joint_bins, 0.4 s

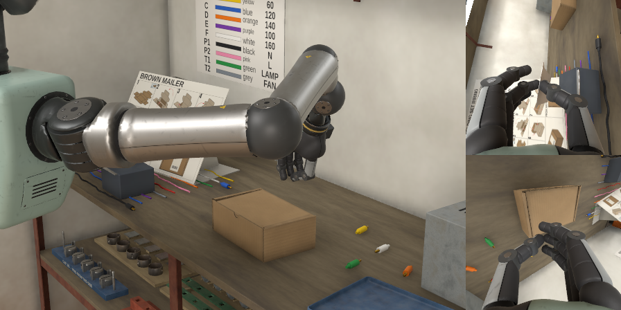R joints 113 76 -101 99 -75 27 49, 536 -371 1058, 24 47 -85, 26 81 52, 0, tips 0 -7 144, 23 2 146, 0 7 147, -23 3 146. L joints 86 90 -114 110 9 37 79, 535 299 1025, 54 -83 -15, -18 6 -98, 0, tips 0 2 140, 23 -28 147, 0 -12 143, -23 -28 146. Torso joints 713. Base. Camera -781 -1252 1591, 75 60 -30, 62 -78 -1

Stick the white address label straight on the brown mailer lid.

121 117 128 123 138 125 136 1 128 128 128 128 128 128 128 128 128 128 128 128 122 116 130 141 133 106 127 0 128 128 128 128 128 128 128 128 128 128 128 128 128 128 128 128
